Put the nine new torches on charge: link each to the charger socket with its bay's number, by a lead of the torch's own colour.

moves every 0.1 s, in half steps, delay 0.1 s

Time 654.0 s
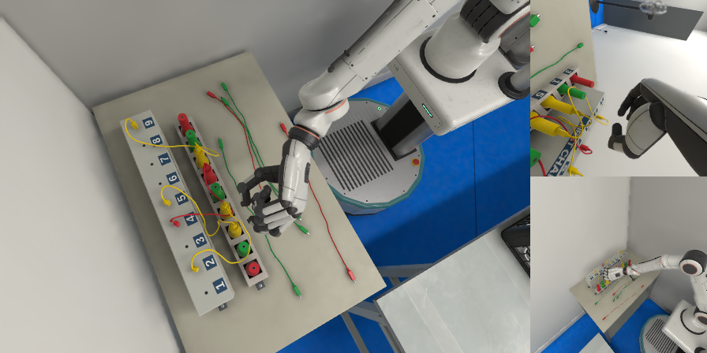C572 R500664281417545467537501407008t524546655i525588657m509562605r486557594l469556585e601556370

hold
hold
hold
R515506535507488498500
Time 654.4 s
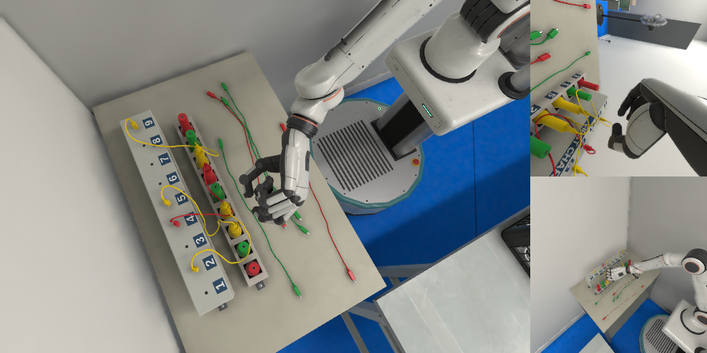C572 R502665286420548463544504410008t524546655i525588657m509562605r486557594l469556585e600555373

R530516567515474494500
R536526586517468493500
R533534589520466492500
R534540596525464489500
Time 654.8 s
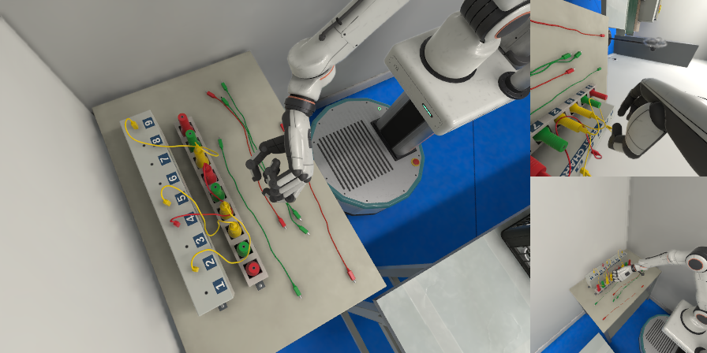C572 R509669299429554454560511421008t524546655i525588657m509562605r486557594l469556585e600553379

R534542596527462488500
R536544597529462489500
R533544596529464489500
R531544595530464487500
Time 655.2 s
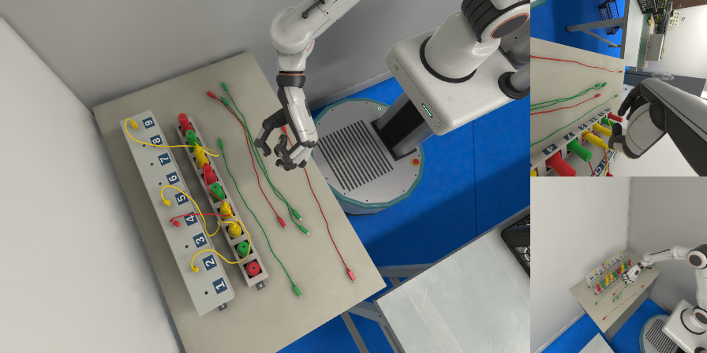C572 R517679319448567448581520444008t524546655i525588657m509562605r486557594l469556585e596554385

R529544593531462485500
R529542588532462488500
R528542586532464488500
R525540576532464488500
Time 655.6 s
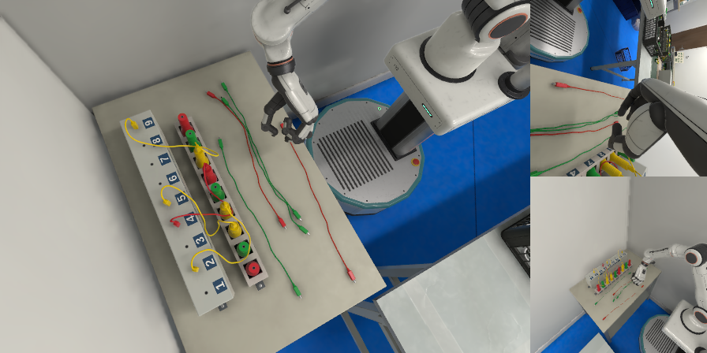C572 R524689339469581451594521474008t524546655i525588657m509562605r486557594l469556585e590559388

R523540574532464486500
R520540566532464488500
R518542559532464488500
R515542549534462488500
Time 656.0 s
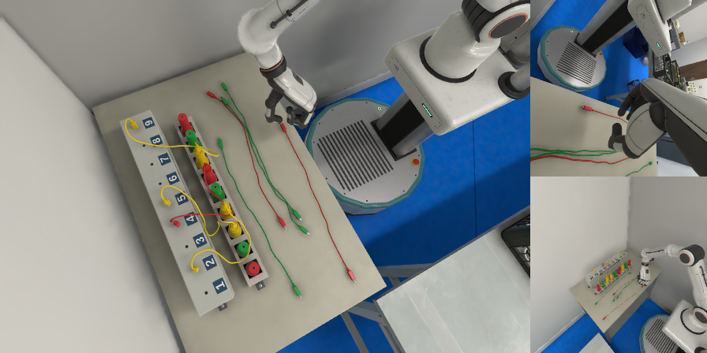C572 R529699355489592464599514505008t524546655i525588657m509562605r486557594l469556585e583565387

R512540538533464490500
R507534522529468491500
R503530510524472491500
R501522503518478496500
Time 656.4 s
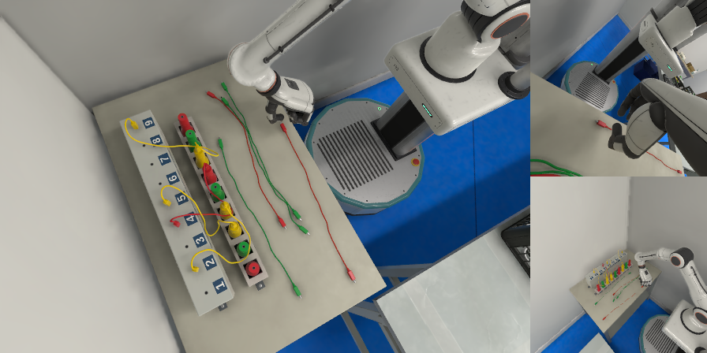C572 R532707363503598483595502532008t524546655i525588657m509562605r486557594l469556585e577574380

R501516498511486498500
R503506499506494500500
R503500499502498501500
R502498501
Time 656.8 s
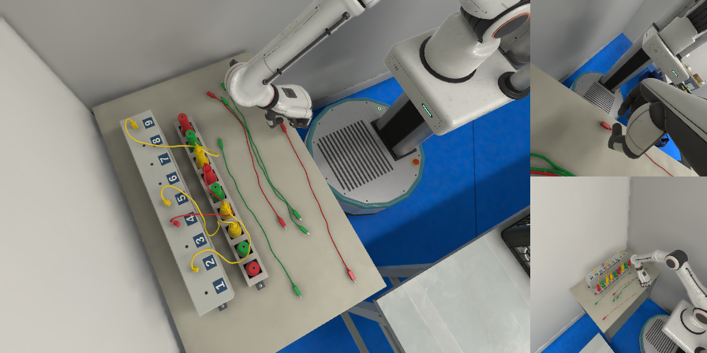C572 R532710363506599491591498541008t524546655i525588657m509562605r486557594l469556585e575579375

hold
hold
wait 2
R498532506
R494562511501502503500
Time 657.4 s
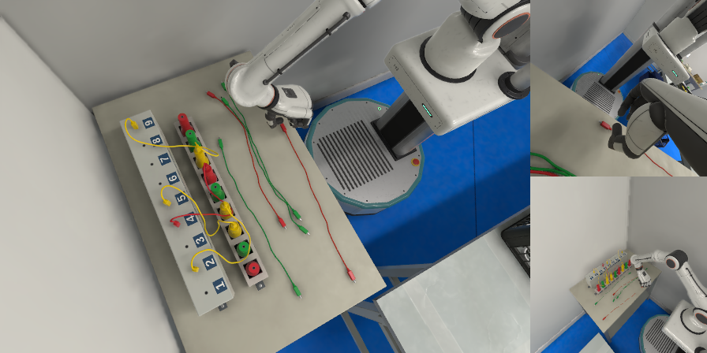C572 R532710363506599491591498541008t524546655i525588657m509562605r486557594l469556585e575579375

R497562509
R499542504
R502528501
R502518501
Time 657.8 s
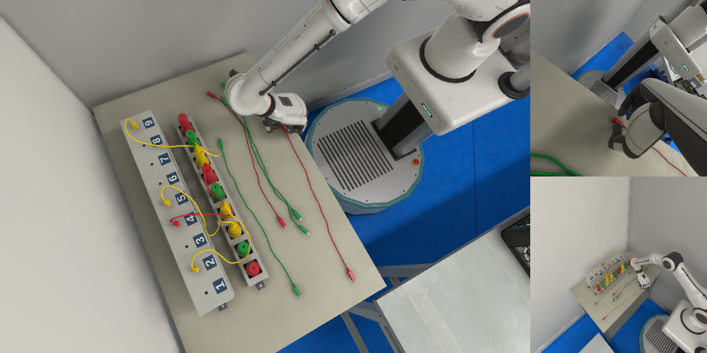C572 R531723364506599491592498540008t524546655i525588657m509562605r486557594l469556585e570586374

R502508501
hold
hold
Rt500505500i500496501
R500502500
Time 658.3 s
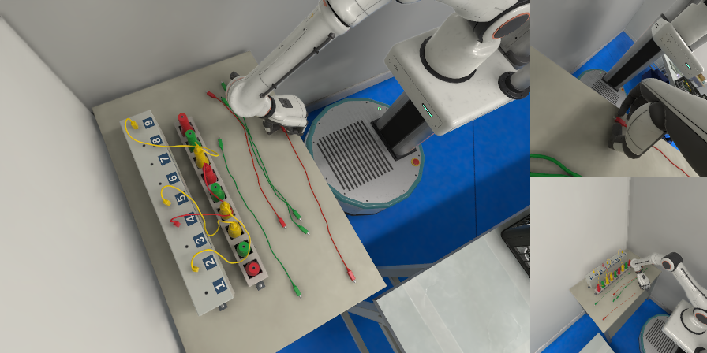C572 R531725364505599491592498540008t524546655i525588656m509562605r486557594l469556585e570588374

Ri500495501
Rt500503500i500495501
hold
Rt500503500i500496501
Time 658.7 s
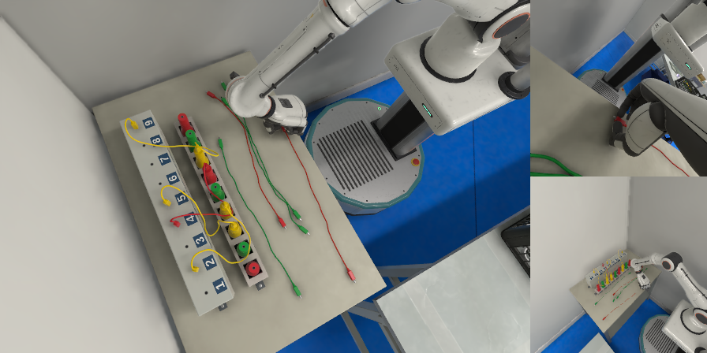C572 R531725364505599492592498540000t524551655i526582656m509562605r486557594l469556585e570588374

Rt501503498i501497499m500500499
Rt502511493i502489494m500500496r500501497l501500497
Rt503519489i504482489m500499495r500500496l501501496
Rt503520489i504480489m500500495r500500496
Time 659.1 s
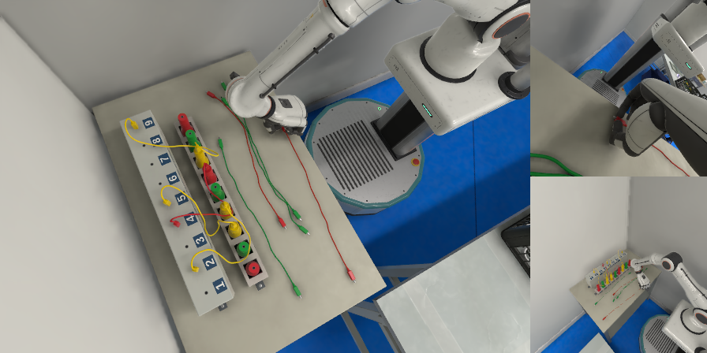C572 R531725364505599491592498540000t525552654i526580655m509562603r486557592l470556583e570588374

Rt503521489i504480489m500500495r500500496l501501496
R502502501m500500496r500500496
Rm500500496r500501496l501501497
R502504501m500500496r500501496l500501497
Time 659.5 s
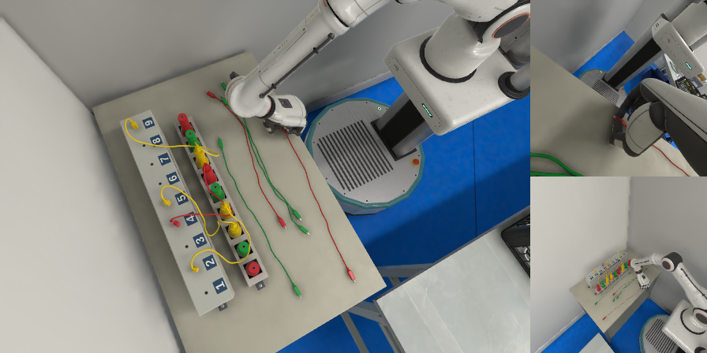C572 R531725364505599491592499540000t525553654i526580655m509562597r486557587l470557578e570588374

Rm500500496r500501496l500501497
Rm500500496r500501496l500501497
R504498499500504500500
R506488496499510502500m500501497r499501497l500501497
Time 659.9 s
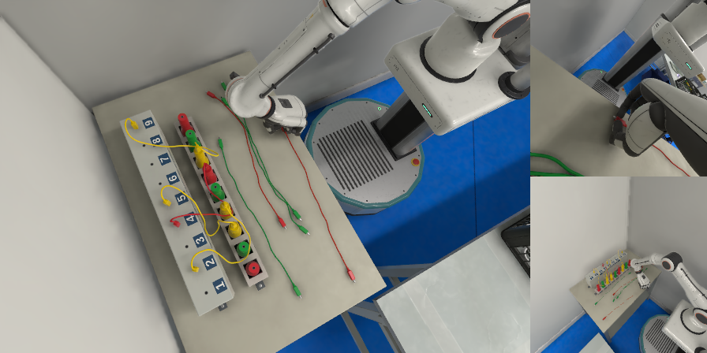C572 R531725364505600492592499540000t525553654i526580656m509562592r486558582l470558574e570588374

R505470498498518506500
R503448503497526509500m500502498r499502498
R498432518498536512500
R490422535497544514500
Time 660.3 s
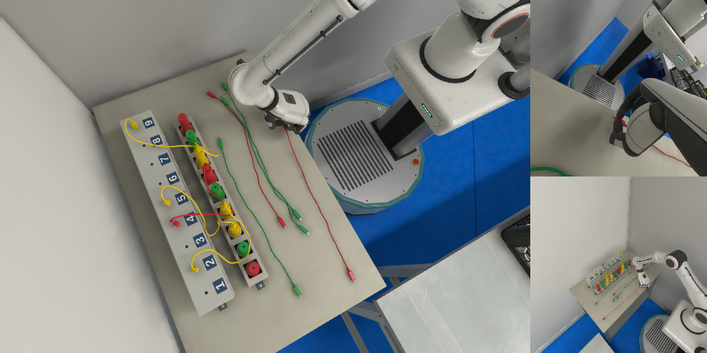C572 R531719364500600490596503528000t525553654i526580656m509563589r486559580l469559572e573581377

R482418553497546514500
R475418567497546514500
R471422577497546514500
R470426581497544514500
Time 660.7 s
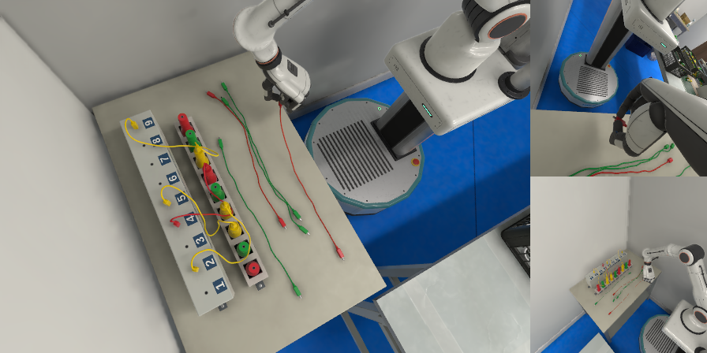C572 R526700376483598492598516489000t525553654i526580656m509564589r485560579l469559572e582566388

R468426582497544514500
R468430582495544513500
R468432582495546515500
R470436576495546515500
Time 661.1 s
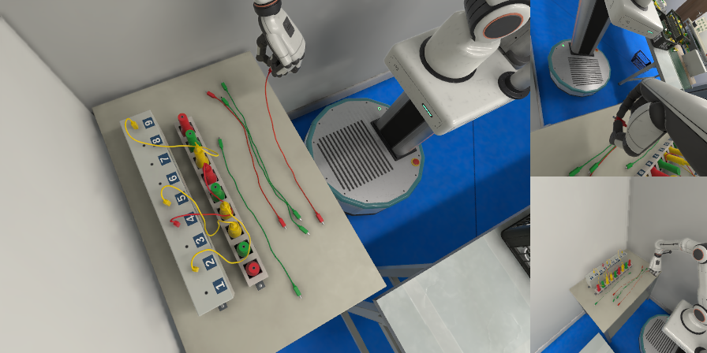C572 R518686392472596496589524460000t525553654i526580656m509564589r485560579l469559572e590557400

R472442562494546513500
R474448546490546511500i505479487r500501500
R480456521486546510500
R488466492481544506500
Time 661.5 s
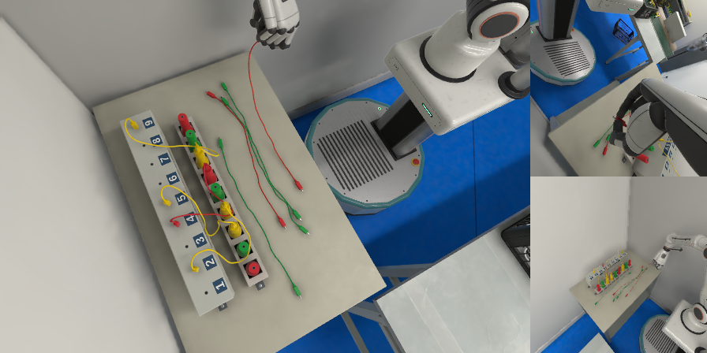C572 R510672407463593502563527427000t525553654i526580656m509564589r486560579l469559572e598553407

R492476468478542503500
R493484453474540502500
R497490442471538498500
R497494435467536497500
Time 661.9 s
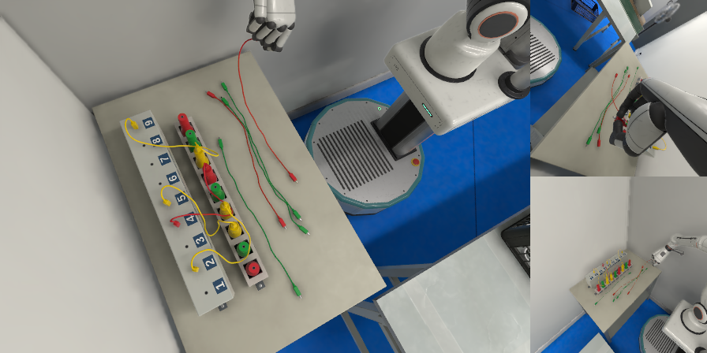C572 R508667399462593499535513407000t525553654i526580656m509564589r486561579l469559572e603550408

R498500427464536494500
R499504423464532494500
R500504420464530494500
R501506418462530493500
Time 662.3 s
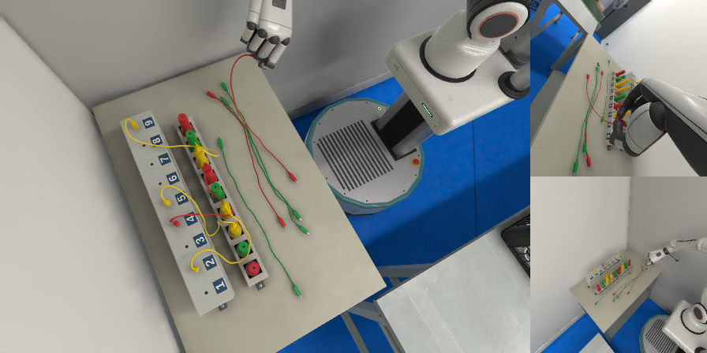C572 R507667385465593487512491401000t525553654i526580656m509564589r486561579l469559572e604549407

R502506433468524493500
R501504466484512497500
hold
hold
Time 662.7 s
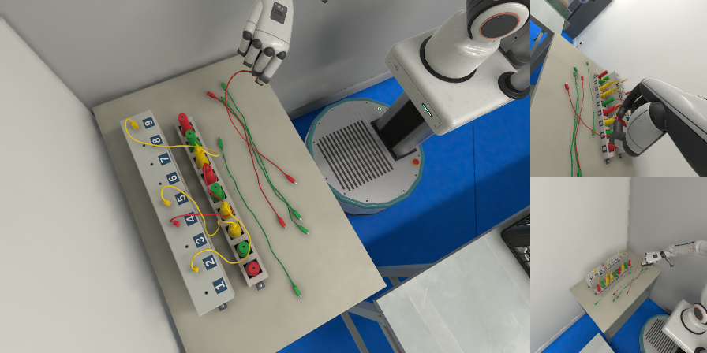C572 R507668371466591476493472404000t525553654i526580656m509564589r486561580l469559572e603549406

hold
hold
hold
R503500497
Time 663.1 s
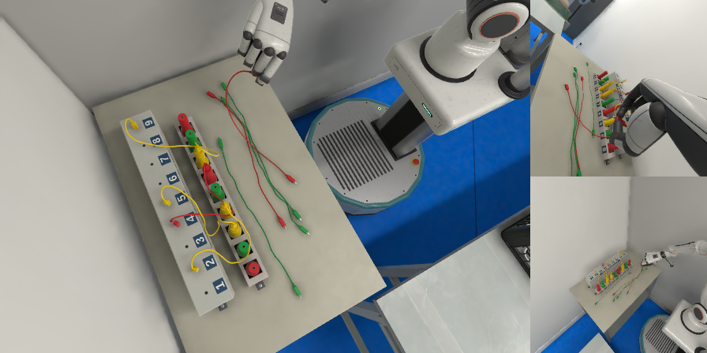C572 R507668371466591475494471404000t525553654i526580656m509564589r486561580l469559572e603550406

hold
hold
hold
R500500464482512496500
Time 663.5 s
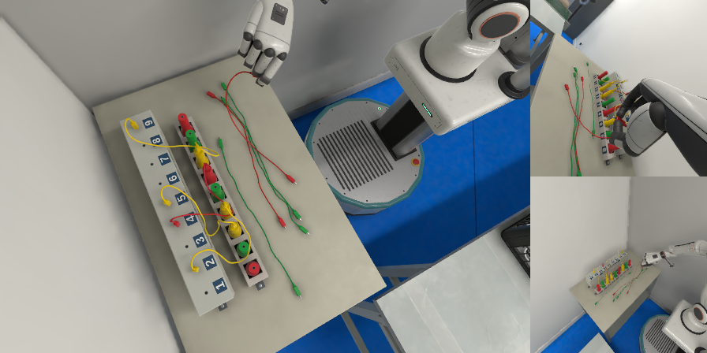C572 R507668371466591475494471404000t525553654i526580656m509564589r486561580l469559572e603550406

R498502425467524491500
R500506409462530489500
R500506409462530489500
R502508410462530487500
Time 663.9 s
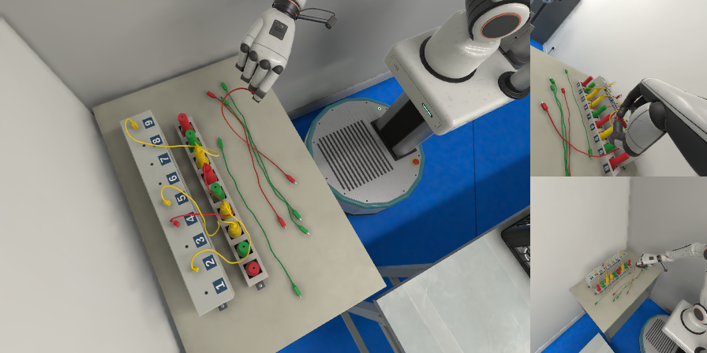C572 R507669355467586461475452416000t525553654i526580656m509564589r486561580l469559572e600551403

R500508407462530487500
R502508408462530487500
R503508410464528488500
R502506414465528490500
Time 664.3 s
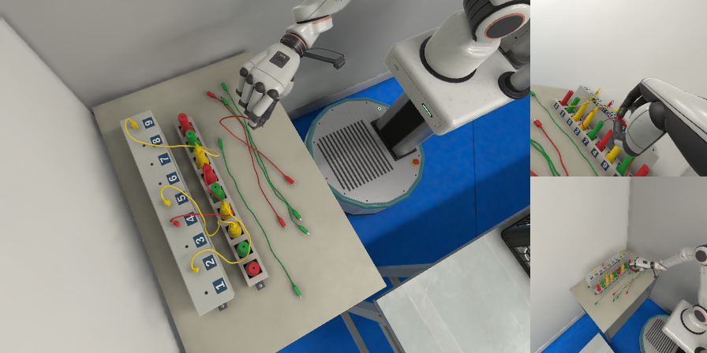C572 R506670337466579448455438435000t525553654i526580656m509564589r486561580l469559572e596554396

R503506417466528488500
R505508417468526489500
R505508419470526490500
R506508420470526490500
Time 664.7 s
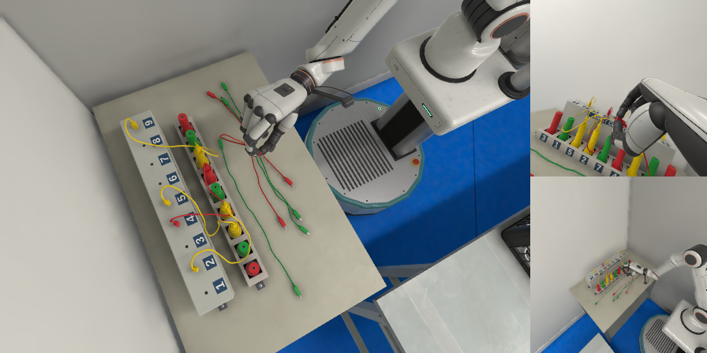C572 R506671316461567437436431466000t525553654i526580656m509564589r486561580l469559572e591558385

R508508420470526490500
R508508420470526490500
R508510420470526490500
R509512418468528489500
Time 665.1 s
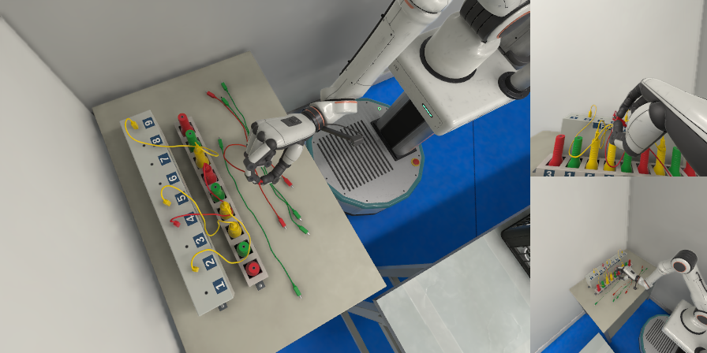C572 R507673298454556431426433494000t525553654i526580656m509564589r486561580l469559572e590564369

R512512417466528488500
R512512417465528490500
R512514415463530490500
R510518415463530490500
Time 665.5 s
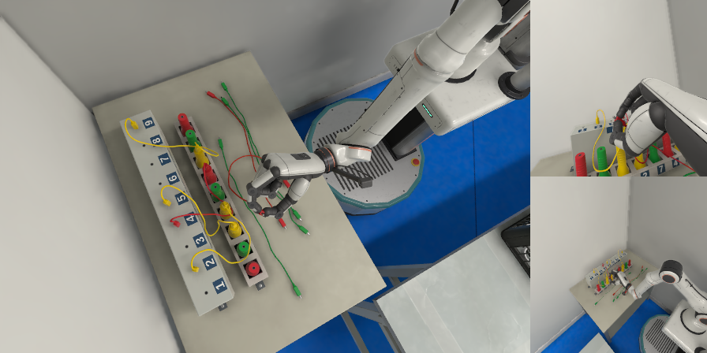C572 R508675280444543429423442526000t525553654i526580656m509564589r486561580l469559572e594573350

R509518418462530489500
R507520424460530486500
R506522428460528486500
R499522434460524486500
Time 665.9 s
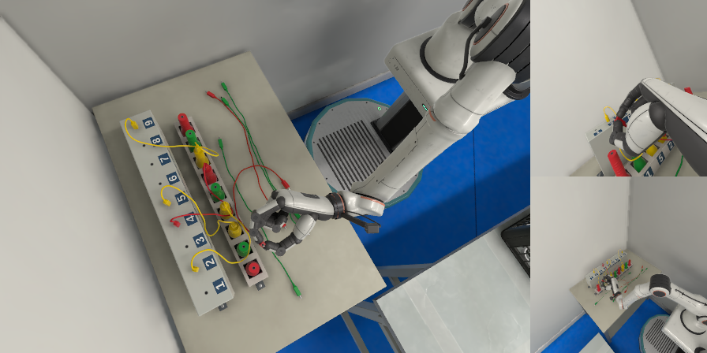C572 R509679263432529433428461557000t525553654i526580656m509564589r486561580l469559572e602585333

R494524443458522486500
R492526461461518484500
R491526478467512486500
R490518492476506490500
